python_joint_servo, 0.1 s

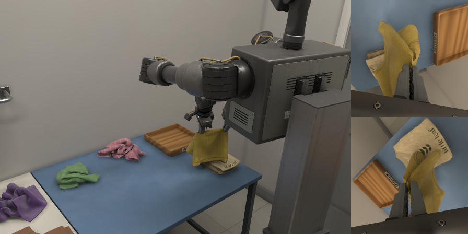R joints 91 4 -124 118 -67 -36 126, 451 -91 1027, 39 1 -92, -90 24 -37, 7. L joints 81 11 -107 108 -65 -35 79, 480 27 1027, 33 -19 -92, 91 -20 37, 3. Torso joints 945. Base. Camera -722 855 1755, 79 -45 -41, -48 -88 4
right.servo_j([1.585, 0.076, -2.167, 2.058, -1.175, -0.625, 2.208])
right.gripper.move(0.007)
left.servo_j([1.407, 0.188, -1.865, 1.879, -1.128, -0.607, 1.373])
left.gripper.move(0.003)
torso.move(0.945)
base.move(0.000, 0.000, 0.000)

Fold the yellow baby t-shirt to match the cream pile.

right.servo_j([1.585, 0.076, -2.167, 2.059, -1.175, -0.625, 2.208])
right.gripper.move(0.008)
left.gripper.move(0.001)
